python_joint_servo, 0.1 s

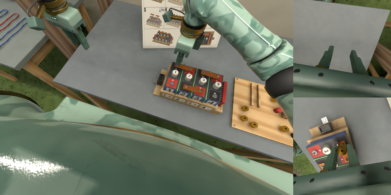R joints 75 9 -67 90 120 -138 -138, 460 -3 132, 0 0 -100, 99 -10 0, 25. L joints 91 80 -80 124 130 -115 74, 373 368 174, 0 0 -100, 13 99 0, 42. Torso joints 343. Base. Head 19 68. Camera 119 19 497, 36 12 -92, 32 -95 0
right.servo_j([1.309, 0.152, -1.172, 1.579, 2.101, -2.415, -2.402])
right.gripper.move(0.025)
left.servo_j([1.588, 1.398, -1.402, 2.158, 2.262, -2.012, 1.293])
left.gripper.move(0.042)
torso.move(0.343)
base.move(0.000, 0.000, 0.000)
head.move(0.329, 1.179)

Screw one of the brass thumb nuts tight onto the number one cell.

right.servo_j([1.294, 0.152, -1.170, 1.579, 2.083, -2.411, -2.410])
right.gripper.move(0.001)
